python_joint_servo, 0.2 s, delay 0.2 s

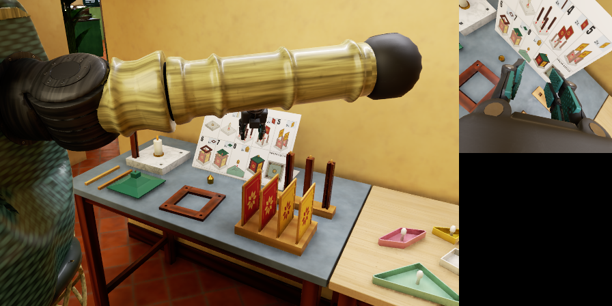R joints 116 75 48 117 62 41 43, 738 -431 258, 60 12 -79, 20 -98 0, 49. Torso joints 776. Base. Camera -474 -565 718, 90 16 -41, 17 -98 0
arm.servo_j([2.022, 1.313, 0.840, 2.035, 1.084, 0.717, 0.751])
arm.gripper.move(0.049)
torso.move(0.776)
base.move(0.000, 0.000, 0.000)

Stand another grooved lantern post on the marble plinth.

arm.servo_j([2.076, 1.473, 0.821, 2.031, 1.045, 0.810, 0.772])
